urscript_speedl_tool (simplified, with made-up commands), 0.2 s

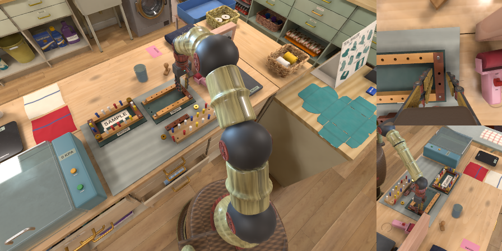R -30 786 719, 0 100 0, 81 0 58, 38. Camera 838, 0 86 50, 100 0 0

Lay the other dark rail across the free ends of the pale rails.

speedl(in_tool([-0.001, 0.001, -0.028, 0.00, -0.01, 0.24]), a=5)
rq_move(181)
